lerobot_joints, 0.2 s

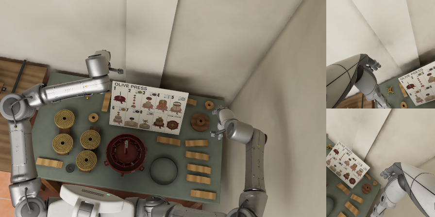R joints 31 142 -42 105 -35 44 163, 440 -509 519, 0 0 -100, 100 0 0, 104, tips 9 -10 133, 25 112 135, 7 113 135, -11 113 131. L joints 105 37 -62 92 74 -97 76, 673 -17 558, 0 0 -100, -100 0 0, 104, tips 9 10 133, 25 -112 135, 6 -113 135, -11 -113 131. Torso joints 761. Base. Camera -77 -121 1769, 42 -11 -90, -2 -99 11
{"right_j1.pos": 30.6, "right_j2.pos": 142.0, "right_j3.pos": -42.0, "right_j4.pos": 105.4, "right_j5.pos": -34.8, "right_j6.pos": 44.4, "right_j7.pos": 162.6, "right_grip.pos": 100, "right_thumb_x.pos": 8.8, "right_thumb_y.pos": -10.0, "right_thumb_z.pos": 133.1, "right_index_x.pos": 24.9, "right_index_y.pos": 112.2, "right_index_z.pos": 134.9, "right_middle_x.pos": 6.5, "right_middle_y.pos": 112.7, "right_middle_z.pos": 135.3, "right_ring_x.pos": -11.4, "right_ring_y.pos": 113.1, "right_ring_z.pos": 131.4, "left_j1.pos": 105.4, "left_j2.pos": 36.7, "left_j3.pos": -62.3, "left_j4.pos": 92.3, "left_j5.pos": 74.0, "left_j6.pos": -96.9, "left_j7.pos": 75.7, "left_grip.pos": 100, "left_thumb_x.pos": 8.8, "left_thumb_y.pos": 9.9, "left_thumb_z.pos": 133.1, "left_index_x.pos": 24.9, "left_index_y.pos": -112.4, "left_index_z.pos": 134.9, "left_middle_x.pos": 6.5, "left_middle_y.pos": -112.6, "left_middle_z.pos": 135.3, "left_ring_x.pos": -11.3, "left_ring_y.pos": -113.2, "left_ring_z.pos": 131.3, "t1.pos": 761.4, "forward.pos": 0.0, "left.pos": 0.0, "turn_left.pos": 0.0}

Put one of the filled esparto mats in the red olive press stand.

{"right_j1.pos": 30.5, "right_j2.pos": 142.2, "right_j3.pos": -41.9, "right_j4.pos": 105.6, "right_j5.pos": -34.8, "right_j6.pos": 44.4, "right_j7.pos": 162.7, "right_grip.pos": 100, "right_thumb_x.pos": 8.8, "right_thumb_y.pos": -9.9, "right_thumb_z.pos": 133.1, "right_index_x.pos": 24.9, "right_index_y.pos": 112.2, "right_index_z.pos": 134.9, "right_middle_x.pos": 6.5, "right_middle_y.pos": 112.7, "right_middle_z.pos": 135.4, "right_ring_x.pos": -11.4, "right_ring_y.pos": 113.0, "right_ring_z.pos": 131.4, "left_j1.pos": 105.4, "left_j2.pos": 36.9, "left_j3.pos": -62.2, "left_j4.pos": 92.5, "left_j5.pos": 74.1, "left_j6.pos": -97.0, "left_j7.pos": 75.7, "left_grip.pos": 100, "left_thumb_x.pos": 8.8, "left_thumb_y.pos": 9.9, "left_thumb_z.pos": 133.1, "left_index_x.pos": 24.9, "left_index_y.pos": -112.4, "left_index_z.pos": 134.9, "left_middle_x.pos": 6.5, "left_middle_y.pos": -112.6, "left_middle_z.pos": 135.3, "left_ring_x.pos": -11.3, "left_ring_y.pos": -113.2, "left_ring_z.pos": 131.3, "t1.pos": 761.3, "forward.pos": 18.7, "left.pos": -20.7, "turn_left.pos": 5.7}
